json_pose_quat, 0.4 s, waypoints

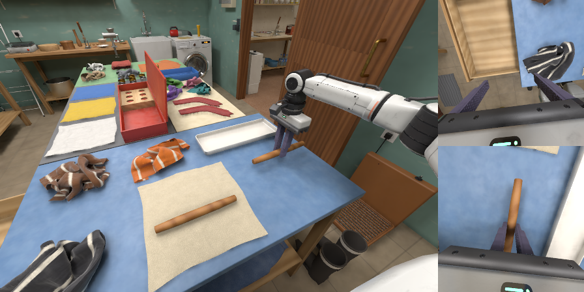R 522 -461 847, 0 0 -100, 100 3 0, 23. L 400 418 990, 0 0 -100, 0 -100 0, 128. Base. Head -25 38. Camera 148 -36 1276, 71 -33 -62, -42 -91 0
{"right": {"position": [0.522, -0.461, 0.847], "rotation": [0.001, 0.696, 0.718, 0.002], "gripper": 0.023}, "left": {"position": [0.400, 0.418, 0.990], "rotation": [0.000, -1.000, -0.001, 0.000], "gripper": 0.128}, "base": [0.000, 0.000, 0.000], "head": [-0.435, 0.663]}

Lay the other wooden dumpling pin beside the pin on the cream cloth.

{"right": {"position": [0.466, -0.319, 0.856], "rotation": [-0.002, 0.699, 0.715, 0.000], "gripper": 0.000}}
